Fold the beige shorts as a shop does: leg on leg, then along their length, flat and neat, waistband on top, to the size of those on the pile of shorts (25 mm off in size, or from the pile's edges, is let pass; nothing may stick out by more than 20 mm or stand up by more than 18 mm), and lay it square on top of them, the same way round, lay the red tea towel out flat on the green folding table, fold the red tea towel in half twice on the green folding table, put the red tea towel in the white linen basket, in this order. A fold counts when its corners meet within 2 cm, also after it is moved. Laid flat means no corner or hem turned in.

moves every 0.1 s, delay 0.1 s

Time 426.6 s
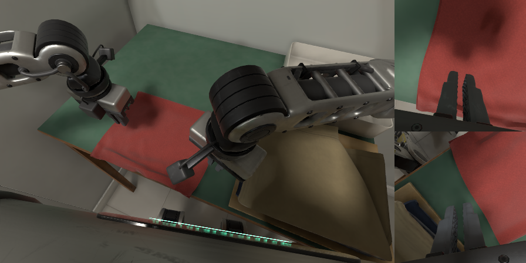C558 R508588288496599512426489566009e580544296 L451593320503599510594501467008e381538286 E509558

R513494516505515503500 L527494520505498499500
R514494517505516503503 L528493521505498499504
R514494517506516502500 L529493522505499498500
R514494516506516503500 L530493522505499498500
R514494516506516503500 L530493523505498498500
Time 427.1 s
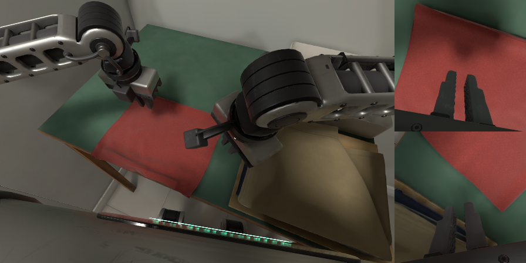C558 R516584297495597523449478583012e588542293 L466590331505598519595501469012e393543299 E509558

R515494516505517503504 L530493523506498498505
R515495515506517503500 L530492523506499498500
R514495514506516503500 L531492522505499498500
R514495514506516503500 L531492522505499499500
R514496513505517503504 L530493523506498499505
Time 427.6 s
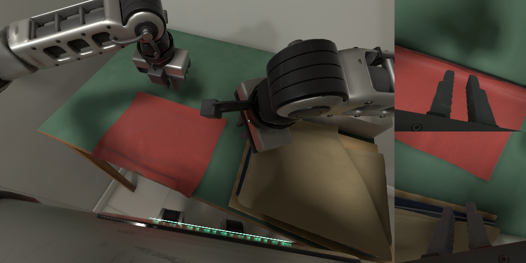C558 R524581305498594535478466591016e595541288 L483586344507596529596501472017e408544310 E509558

R513497512505516503500 L529493522506498498500
R512497511506515503500 L528493521505499498500
R512497510506515503500 L527493520505499498500
R511497508505515503504e504498497 L527493520505499498504
R510497507504514503500e505492498 L526493519505499499500
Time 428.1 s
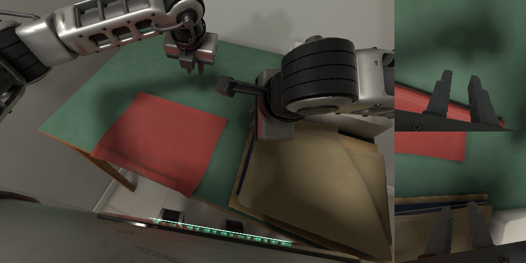C558 R531579311505590544508456589024e599542285 L499582355509592538597501475026e423543316 E509558

R510498506504513502500e505490499 L524494518505499499500
R509499505504512502500e502492500 L522494517504499498500
R508499504504511502500 L521494516504499498500
R507499503504511502500e502495500 L519495514504499499500
R507499502504510502503e502491500 L518496513503499499504
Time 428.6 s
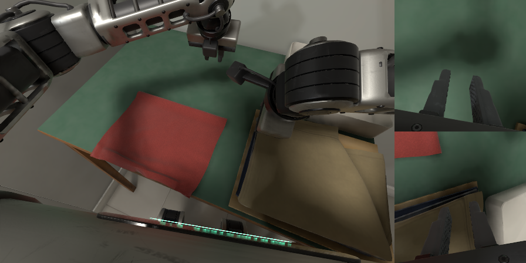C558 R536578314512587549531450581024e601538285 L511579365510589545597500477026e436541319 E509558

R506499502503508502500e500492500 L516496512503499499500
R504500502502507501500e500499501 L513496510503499499500
R502500501501504501500 L508497505
L502499502
hold
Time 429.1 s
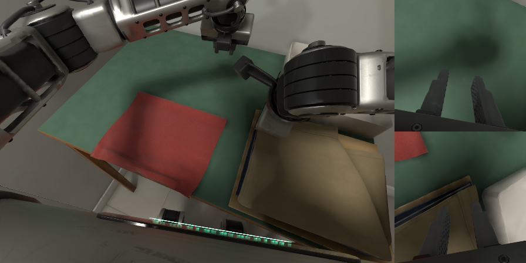C558 R538578315515585551542448575027e601536285 L518577369511587549598500479030e444539320 E509558

hold
hold
hold
B500500497
B499500491
B498500481
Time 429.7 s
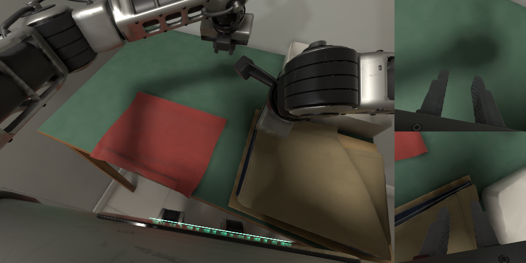C558 R538578315515585551541448575027e601536285 L518577369511586549598500479030e444539320 E509558

R501500499500501500500 L501500499 B497500470
B496500460
L502500500 B495500451
B495500443
R501500500 B494501437
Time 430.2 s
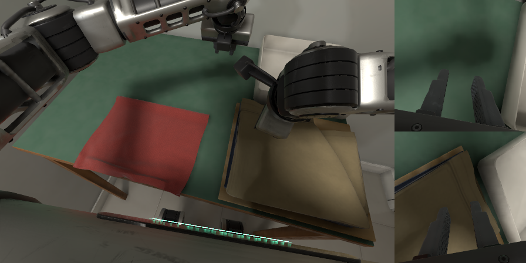C558 R538578315516585550542448574027e600536287 L518577369511587549598500479030e442539319 E509558

B493501431
B493500426
L501499499 B493500423
B492501421
B492501420
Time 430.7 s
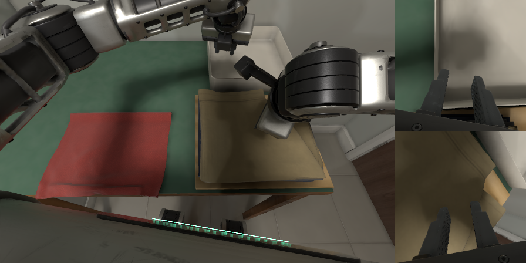C558 R538578315516585550542448574027e600536288 L518577369511587549598500479030e442539319 E509558

B492501421
B493500424
B493500428
B494500432
B494501438
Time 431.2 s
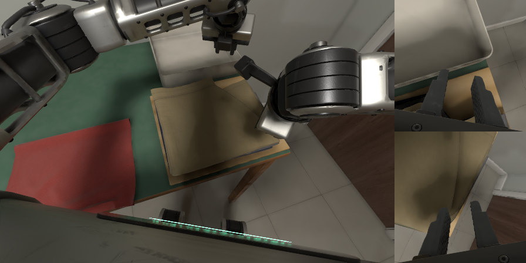C558 R538578315516585550542448574027e600536288 L518577369511587549598500479030e442539319 E509558

B495501445
L499500500 B495500454
B496500463
L499500500 B497500472
R499500500 B499500482
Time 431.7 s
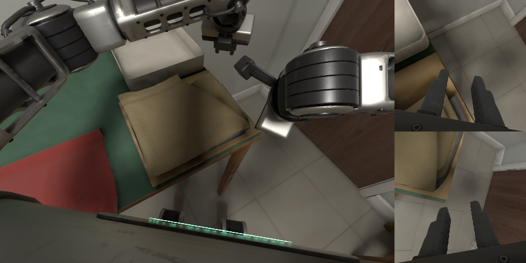C558 R538578315516585551542448574027e601536286 L518577369511586549598500479030e443539320 E509558

L499501501 B499500492
R499500501 L499501501 B493500499
B481500501
B466500501
R500499498 B454500500
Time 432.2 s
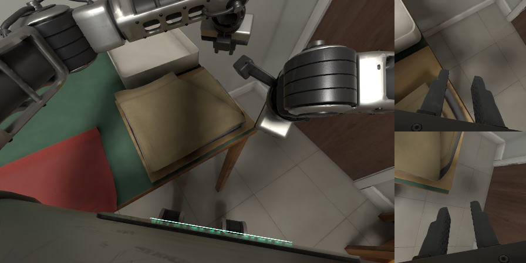C558 R538578315516585550542448574027e602536286 L518577369511587549598500479030e444539321 E509558

B445500500
B441500500
B442500501
B447500501
B455500500
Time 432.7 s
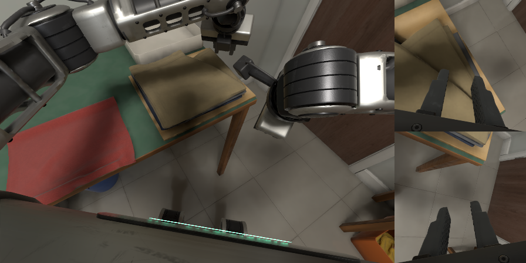C558 R538578315516585551542448574027e602537288 L518577369511586549598500479030e445539323 E509558

B466500500
B480500500
B494500502
B500500509
B499500520
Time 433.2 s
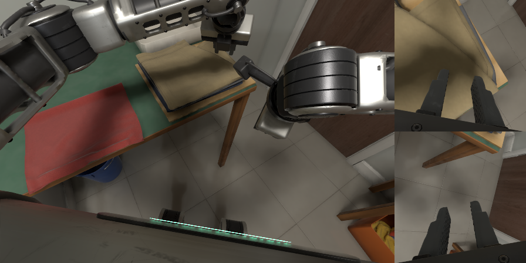C558 R538578315516585551542448574027e601537284 L518577369511586549598500479030e444539320 E509558

L499499500 B496500533
L498499499 B495500544
R499500500500499500500 B493499554
B492499562
B491500569
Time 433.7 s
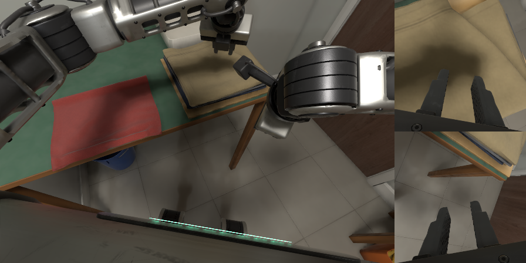C558 R538578315515585550542448575027e603536283 L517577369511587549598500479030e446539321 E509558

L499500500 B491500573
R499500501 B491499576
B491499577
B491499576
B491500573
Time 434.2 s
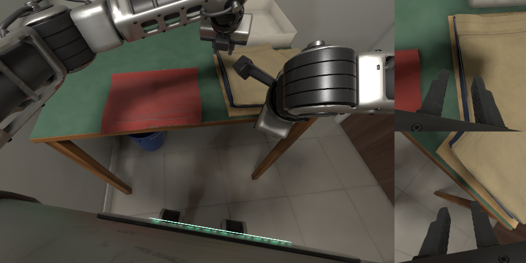C558 R538578315515585551541448575027e603536282 L517577369511586549598500479030e446539322 E509558

B492500568
B493500561
L501500500 B494499552
R501500500 B495499542
B496500531
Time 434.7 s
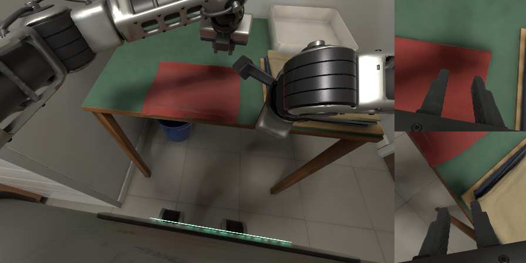C558 R538578315516585551541448575027e602536284 L518577369511586549598500478030e445539321 E509558

L501500500 B498500520
R500500499
R501500499 L502500500
hold
R500500500
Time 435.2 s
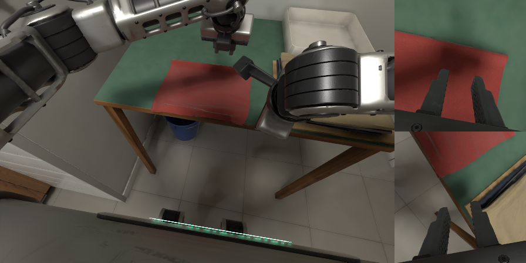C558 R538578315515585551542448575027e601536285 L518577369511586549598500478030e444539320 E509558

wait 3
R499501501
R498502503501499500500
R496505506503498501500e498512498
R493508509505497501500e497519498
R491510512506496501500e496522497
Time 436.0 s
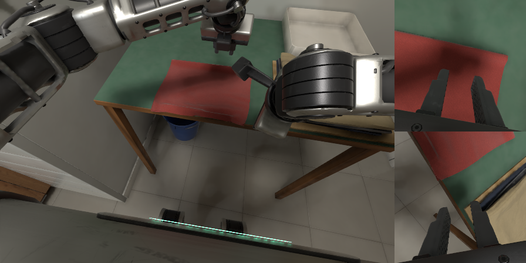C558 R537579316514584553541447574027e601539284 L518577369511586549598500479030e444539320 E509558

R490511513508496501500e495526495
R490512514509496500500e494528494
R490513514510496499500e493532491
R491514513511496499500e493535487
R492515511512496498500e492536484
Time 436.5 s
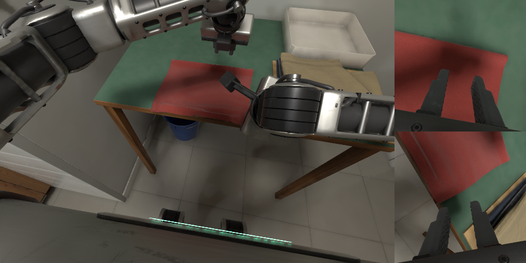C558 R532586323510575565536436568027e598553282 L518577369511586549598500479030e444539320 E509558

R493514508512497496500e491536482
R495512505512498495500e489535478
R497511502512499494500e490534475
R499511500511499493500e490531474
R500509497510500492500e490528474
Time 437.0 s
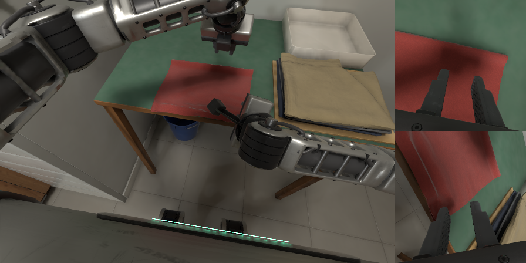C558 R529593327511559580527421554027e593572271 L518577369511586549598500479030e444539320 E509558

R501507494510501492500e490524474
R501506493509501492500e491521475
R502505492507501492500e493517478
R502503493505501494500e494513481
R501502494504500495500e495510485
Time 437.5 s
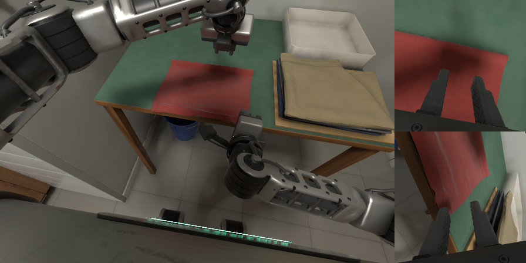C558 R529597324520543588514410540027e587585258 L518577369511587549598500479030e444539320 E509558

R501502495503500496500e497506489
Re498503494
hold
R500500500
hold
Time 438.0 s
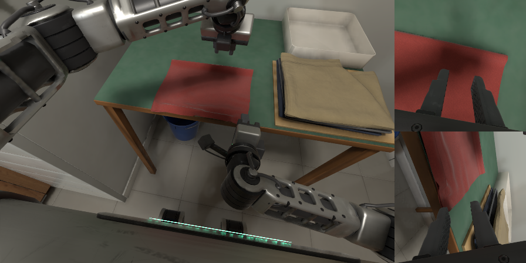C558 R530598322522538590509407536027e586588253 L518577369511586549598500479030e444539320 E509558

hold
R500501500501500500500 L510502501499500500500
R500502499502500499503 L520505502498500500500
R500504499 L526509502498500501500
R500504500502500499500 L527512502497500501500
R500505500503500500500 L527515502497500501500
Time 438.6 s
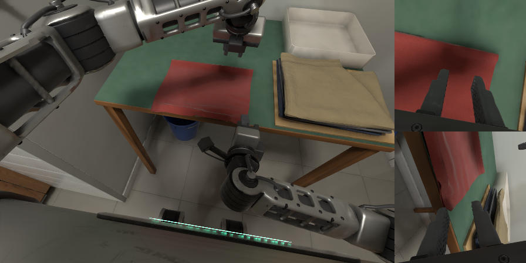C558 R530599322523536591508407535030e586588252 L526580370510588546598500479030e452539319 E509558

R500506500503500500500 L526518501497500501500
R500506500502500499500 L521521500497500500500
R500506500502500499500 L516523500497500500500
R500507501 L511525500
R501506502 L509526499
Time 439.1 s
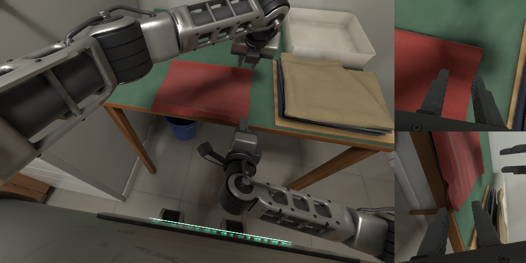C558 R530602322523531592507405530030e586588251 L538591370509591541598500479030e468541315 E509558

R501506503 L505524500
R500505503 L503520500
L501512500
hold
hold
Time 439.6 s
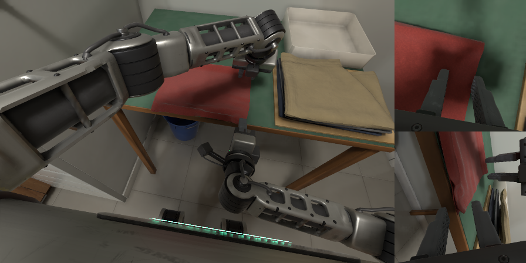C558 R530604323523531592507405530030e586588251 L540601370509591541598500479030e472545312 E509558

hold
R501500501 L500501500
R501500503 L500502500
R501500504 L501503500
R501500505 L501504500
R502500505 L501504500
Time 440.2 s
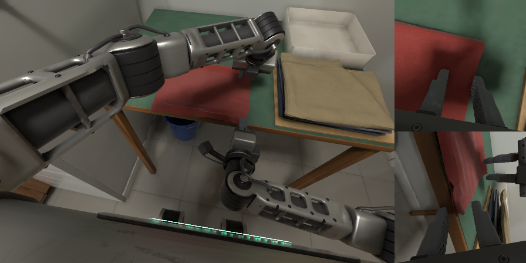C558 R530604324523531592507405530030e586588251 L540602370509591541598500479030e473545312 E509558

R501500505500501500497 L501504501
R501500504 L501504501
R501500503 L500503500
R501500502
R500500501
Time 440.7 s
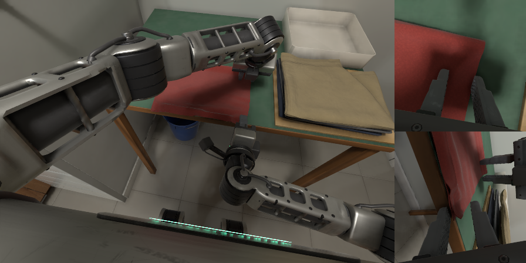C558 R531604326524531592508405530027e586588252 L541604370509591541598500479030e474546311 E509558

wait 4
R500500501
R500500503
hold
hold
R500499500
R500498499
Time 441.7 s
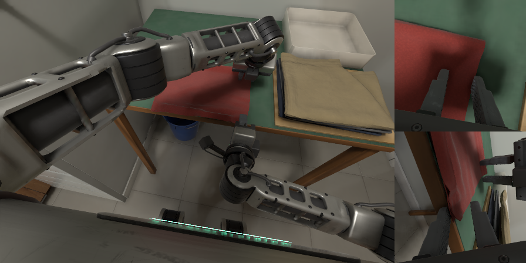C558 R531604327524531592508405530027e586588252 L541604370509591541598500479030e474546311 E509558

R500496499
R501495500
R501494501
R500494501
R500495502
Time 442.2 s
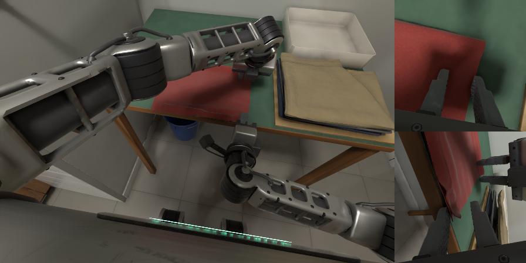C558 R531602327524531592507405530027e586588253 L541604370509591541598500479030e474546311 E509558

R500496502
R501497503
R501498504
R501499504
R501500504
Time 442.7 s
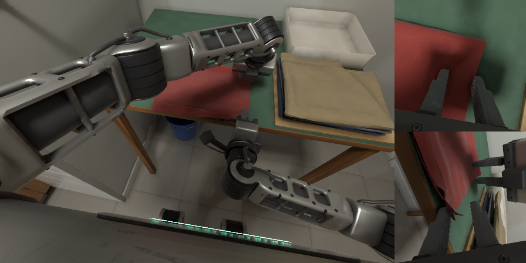C558 R531600329524531592508405530027e586587254 L541604370509591541598500479030e474546311 E509558

hold
hold
hold
R500501501496499501500e502497505
R500501501491499502500
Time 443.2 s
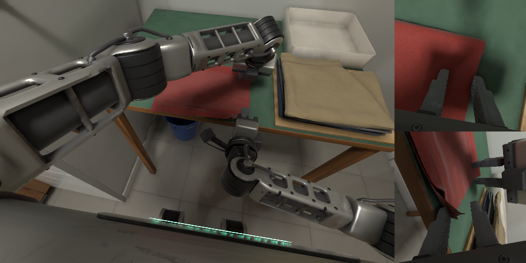C558 R531600330524531592508405530027e586587254 L541604370509591541598500479030e474546311 E509558

R501501501487500503500
R500502501485501504497 L500500500
R500502501484500504500
R500502501484500504500
R500501500486500504500
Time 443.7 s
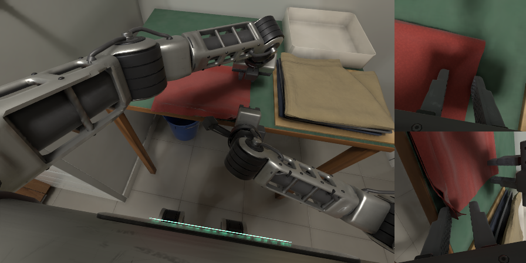C558 R532601330521553582513415552024e585586258 L541604370509591541598500479030e474546311 E509558

R499501500489500503500
R500500500494500502500
hold
hold
hold
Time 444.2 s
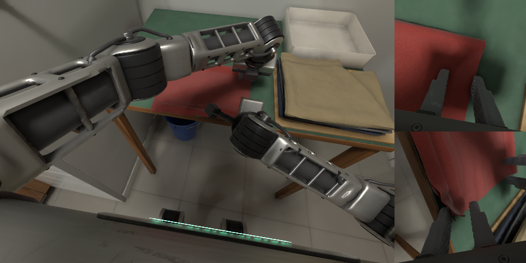C558 R531601330518567572517426565024e584585261 L541604370509591541598500479030e474546311 E509558

hold
R500502500500500500494
R500502499
R500502498500500499495
hold
R499502499500500500496
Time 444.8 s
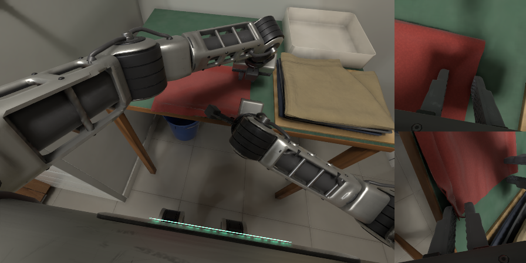C558 R531602330518567572516425565013e584585260 L541604370509591541598500479030e474546311 E509558

R499502499
R500502498500500500497
hold
R500501499500500500497
hold
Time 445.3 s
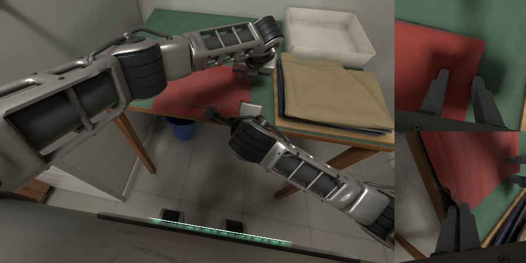C558 R531603329518567572516425565002e584586260 L541604370509591541598500479030e474546311 E509558

hold
R500500500500500500504
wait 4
L500502500
L500504500
hold
hold
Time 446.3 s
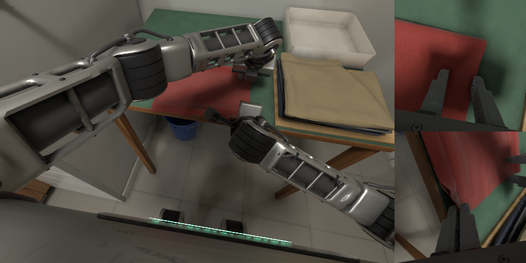C558 R531603329518567572516425565003e584586259 L540605370509591541598500479030e474546311 E509558

hold
hold
L500501500
hold
L500501500
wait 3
L500501500
hold
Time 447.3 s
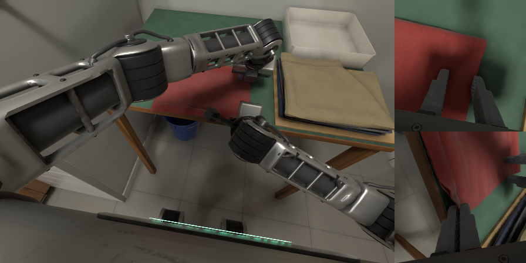C558 R531603329518567572516425565003e584586259 L541605370509591541598500479030e474546311 E509558

hold
hold
L500501500
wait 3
L500502500500500500495
L499502500
L498502500500500500494
L497502501
